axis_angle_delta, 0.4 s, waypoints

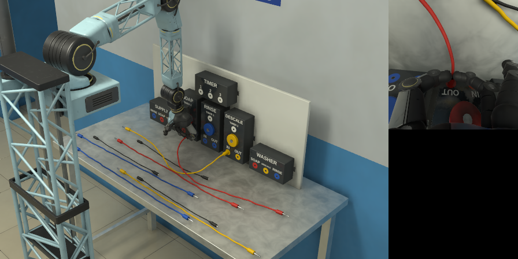R 704 100 70, 33 2 -95, -7 100 -1, 1, tips 0 -15 158, 30 112 166, 0 9 161, -30 113 166. Camera -898 -1564 1382, 62 62 -48, 71 -71 0

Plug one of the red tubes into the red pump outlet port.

position: 0.1 0.1 0.1; rotation: -0.02 -0.75 0.67 0.8; gripper: 2.1; thumb: 0.0 -0.7 0.0; index: 0.0 1.2 -0.8; middle: 0.0 1.2 -0.1; ring: 0.0 1.2 -0.9
